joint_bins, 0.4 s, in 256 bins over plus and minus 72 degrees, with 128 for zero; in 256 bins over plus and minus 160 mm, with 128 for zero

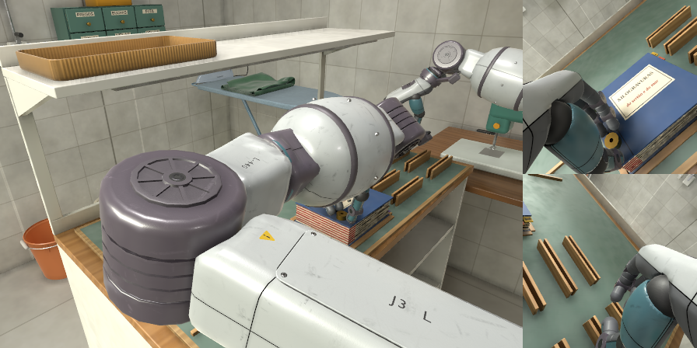R joints 128 51 -77 62 104 -71 -33, 928 -431 127, 1 0 -100, 75 66 0, 14, tips 24 34 133, 26 82 135, 9 54 93. L joints 141 33 -97 114 65 -80 84, 734 -9 88, 0 -1 -100, -100 1 0, 28, tips 22 -33 153, 34 -82 154, 9 -82 155. Torso joints 284. Base. Camera 236 527 519, 76 -49 -43, -55 -83 -2

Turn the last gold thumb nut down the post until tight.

128 128 128 128 128 128 128 29 128 128 128 128 128 128 128 128 128 135 108 120 112 150 91 197 61 128 128 128 128 128 128 128 128 128 128 128 128 128
